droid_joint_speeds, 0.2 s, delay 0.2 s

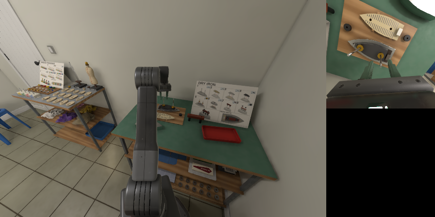R joints 17 52 43 0 85 169, 678 -257 122, 0 0 -100, 10 99 0, 41. Torso joints 346. Camera -84 -26 603, 77 -23 -60, -28 -96 0

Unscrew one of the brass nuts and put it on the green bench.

[0.00, 0.01, 0.04, 0.00, -0.05, 0.00, 0.63, 0.000]
